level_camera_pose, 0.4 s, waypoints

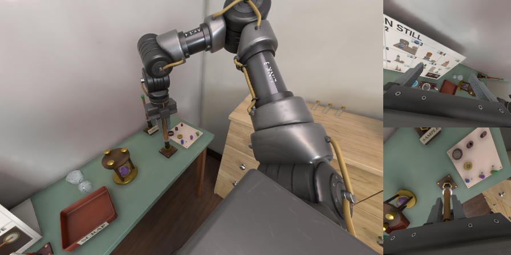R -115 345 416, 0 100 0, 85 0 52, 23. L -551 164 8, -22 78 59, 51 -43 75, 110. Base. Head -42 39. Camera 493, 0 63 77, 100 0 0
R471586354500600500585500552023 L362541252478578559551457575110 B500500500 E500500

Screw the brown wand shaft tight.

R471586354500600500585500552000 E501500
